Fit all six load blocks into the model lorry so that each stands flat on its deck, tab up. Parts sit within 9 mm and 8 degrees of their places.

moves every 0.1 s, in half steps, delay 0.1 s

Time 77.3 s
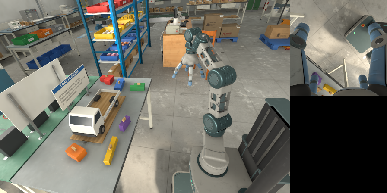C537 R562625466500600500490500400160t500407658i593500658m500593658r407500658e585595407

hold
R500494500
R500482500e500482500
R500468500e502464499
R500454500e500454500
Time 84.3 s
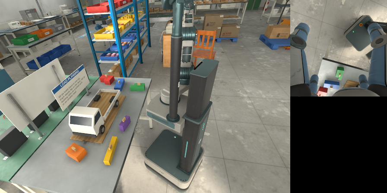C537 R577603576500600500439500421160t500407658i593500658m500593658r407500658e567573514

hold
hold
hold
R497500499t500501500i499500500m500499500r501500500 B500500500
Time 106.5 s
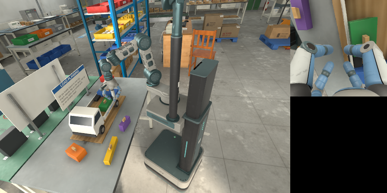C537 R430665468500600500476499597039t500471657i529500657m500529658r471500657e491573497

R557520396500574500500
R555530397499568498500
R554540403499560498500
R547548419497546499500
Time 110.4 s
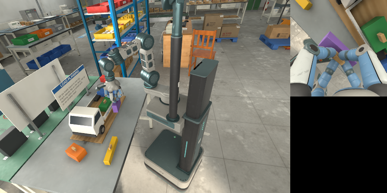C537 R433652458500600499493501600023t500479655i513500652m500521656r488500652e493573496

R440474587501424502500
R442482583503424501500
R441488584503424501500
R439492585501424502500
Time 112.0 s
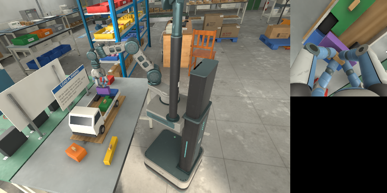C537 R400656504500600499402500520023t500479655i513500652m500521656r488500652e471582506

R504508500502500503500
R504512500
R502516499
R500524500
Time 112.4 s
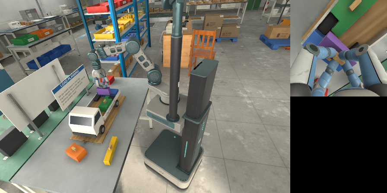C537 R400659504498600500402498520023t500479655i513500652m500521656r488500652e472582506

R500530500
R500532500
R500534500
R500534500t500519490i481499488m499468479r519499487
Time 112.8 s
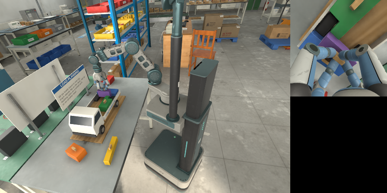C537 R400666504499600500402499520023t500479655i513500652m500521656r488500652e471583506

R500532500
R500524500
R500514500
hold
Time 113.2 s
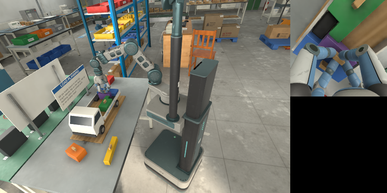C537 R400671504499600500402499520023t500479655i513500652m500521656r488500652e470584506

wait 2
Rt500514493i486499491m499475485r515499490
R500498500t500505498i495500497m500491496r505500497
Rt500499500i501500500m500501500r499500500
Rt500497500i503500500m500503500r497500500
Rt500496500i504500500m500504500r496500500
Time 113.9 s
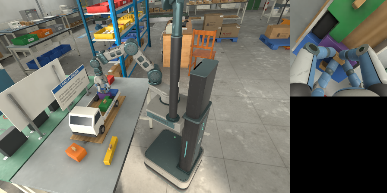C537 R400671504499600500402499520028t500477656i515500653m500524657r486500653e470584506

hold
Ri503500501r496500501
R501492502t500498501i507500503m500502501r492500503
R501480502t500498501i509500504m500502501r491500504
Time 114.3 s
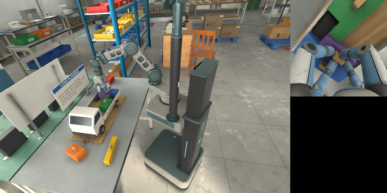C537 R400670504498600500402498520034t500474656i519500653m500527657r481500653e470583506

R502460496t500497501i509500503m500503500r491500503
R505438488500496500500t500498501i506500502m500502500r494500502
R512428465499488498500i504500501r496500501
R521432434499476498500
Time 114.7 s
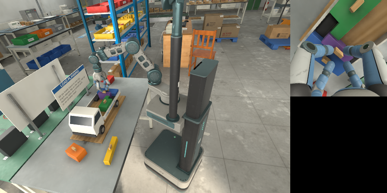C537 R401659501498600500401499517039t500471657i528500656m500529657r472500657e473581505

R530446406501462497500i502500501r498500501
R537462390501450497500
R540476383501442497500
R542484382499436498500
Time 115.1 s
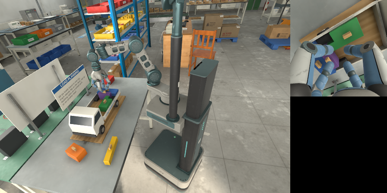C537 R409650479500600500401500483039t500471657i529500657m500529657r471500657e478577498

R541490381500434500500
R541496381500434500500
R541500381500436500500
R541506381499438498500
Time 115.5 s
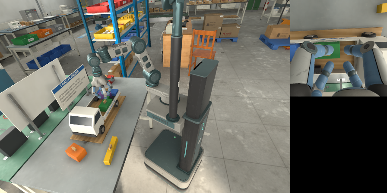C537 R418649454499600500420499440039t500471657i530500657m500529657r471500657e481576489

R539516382499444498500
R540526383500452500500e487516450
R538538387500468500500e487516447
R537554397
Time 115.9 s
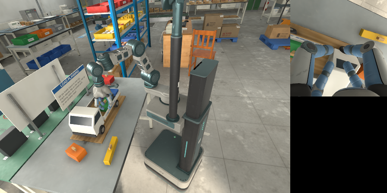C537 R426654430500600501445500416039t500471657i530500657m500529657r471500657e478579478

R529572408497496499500
R524588427
R518590452
R510580473
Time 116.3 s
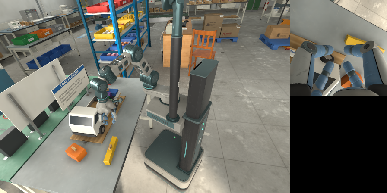C537 R432671414500600500447500415039t500471657i530500657m500529657r471500657e474583467

R503562489
R501544497
R500528500
R500512500
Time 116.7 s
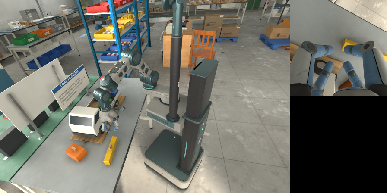C537 R432681412500600500447500415039t500471657i530500657m500529657r471500657e472585464

hold
hold
R500500500 B502500504
B510500515
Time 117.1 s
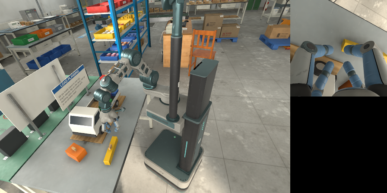C537 R432682412500600499447499415039t500471657i530500657m500529657r471500657e472585464

B520501531
B529501546
R499500498 B536502556
B541502564
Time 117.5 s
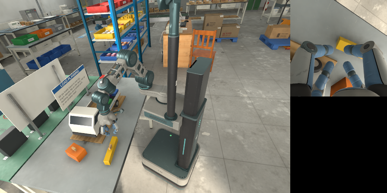C537 R430682404500600499458499409039t500471657i530500657m500529657r471500657e463585461

B543503568
R500500500 B543503568
B541503563
B536502553
